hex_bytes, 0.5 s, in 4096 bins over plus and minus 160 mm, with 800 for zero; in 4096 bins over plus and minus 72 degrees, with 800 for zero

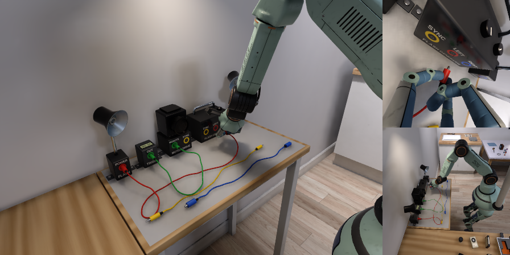R 113 445 822, -11 76 64, 77 -34 54, 15, tips 0 -14 139, -18 -11 96, -8 9 147. Base. Camera 494, -3 46 89, 100 6 0

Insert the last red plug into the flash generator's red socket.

8867D685081E8187E7FFD800800800800800800800800800800800800
